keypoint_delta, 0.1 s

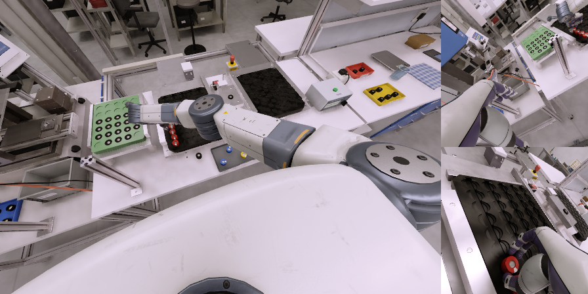R -260 625 464, 0 100 0, 58 0 82, 33, tips 15 23 124, 24 70 125, 6 71 125, -10 42 57, -22 41 51. L -500 280 -155, 0 100 0, 39 0 -92, 96, tips 15 12 123, 21 -106 124, 4 -106 125, -13 -107 122, -28 -104 102. Base. Head -23 62. Camera 1537, 0 88 47, 100 0 0

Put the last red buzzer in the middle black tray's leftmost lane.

R500500500496501494504501506t500495500i500505500m500502500r500499506l500499505 L500500500 B500500500 E501500
